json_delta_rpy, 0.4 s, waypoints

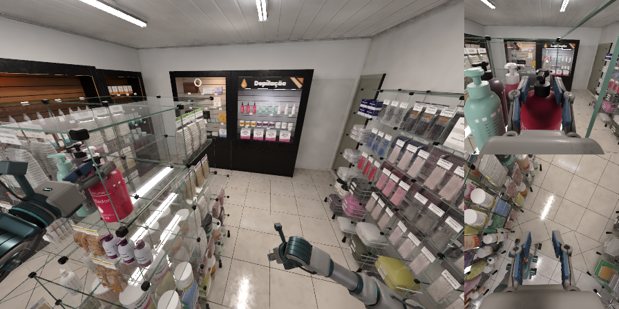R 494 -186 1216, 46 11 -88, 23 -97 1, 40. L 441 355 1689, 97 -15 18, -15 -99 -1, 45. Base. Head 0 25. Camera 78 2 1892, 91 0 -43, 0 -100 0

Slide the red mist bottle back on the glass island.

{"right": {"position": {"x": -0.1, "y": 0.2, "z": 0.1}, "rotation": {"roll": 0.1, "pitch": 0.0, "yaw": 0.0}}, "left": {"position": {"x": 0.4, "y": -0.3, "z": 0.5}, "grip": 0.00}, "base": {"forward": 0.1, "left": 0.0, "turn_left": 0.0}, "head": {"pan": 0.0, "tilt": 0.1}}
